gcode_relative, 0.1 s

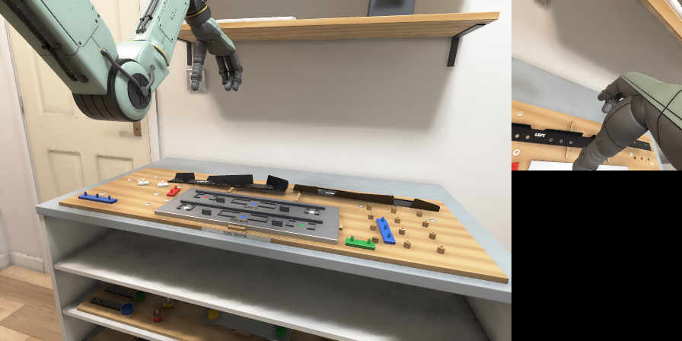R 686 200 320, 0 0 -100, 100 0 0, 106, tips 19 -13 148, 25 125 149, 5 100 146, -16 108 146. Base. Camera 70 -389 312, 79 56 -27, 58 -81 3

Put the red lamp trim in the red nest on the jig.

G91 G1 X0.0 Y0.0 Z0.0 A0.0 B0.0 C0.0 S80.9
M100 (middle) 0.3 -2.7 -9.4
M100 (ring) 0.8 -6.5 -26.6
